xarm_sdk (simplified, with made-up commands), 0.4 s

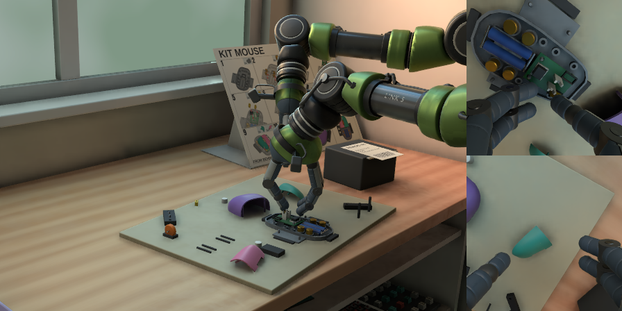R 531 -1 93, 1 0 -100, 52 -86 0, 71, tips 0 -44 146, 12 43 146, -12 43 147. L 431 129 45, 7 -12 -99, 89 46 1, 13, tips 0 15 145, 12 -15 147, -12 -15 146. Base. Camera -137 1069 457, 58 -77 -29, -79 -61 3
right.set_servo_cartesian([531.1, -1.1, 92.8, 179.8, -0.2, 31.1])
right.set_gripper_position(476)
right.move_thumb(0.0, -44.3, 145.6)
right.move_index(11.5, 43.4, 146.4)
right.move_middle(-11.5, 43.5, 146.6)
left.set_servo_cartesian([431.0, 129.3, 44.5, 179.6, 8.3, 117.5])
left.set_gripper_position(90)
left.move_thumb(0.0, 15.3, 145.0)
left.move_index(11.5, -15.1, 147.2)
left.move_middle(-11.5, -15.1, 146.2)
base.move(0.0, 0.0, 0.0)

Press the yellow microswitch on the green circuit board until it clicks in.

right.set_servo_cartesian([531.4, -1.1, 92.4, 179.8, -0.2, 31.1])
right.set_gripper_position(479)
right.move_thumb(0.0, -44.4, 145.3)
right.move_index(11.5, 43.8, 146.4)
right.move_middle(-11.5, 43.8, 146.6)
left.set_servo_cartesian([428.4, 129.2, 29.4, 180.0, 8.2, 117.6])
left.set_gripper_position(99)
left.move_thumb(0.0, 17.0, 146.3)
left.move_index(11.5, -15.3, 147.1)
left.move_middle(-11.5, -14.4, 146.2)
base.move(0.1, -0.2, 0.0)
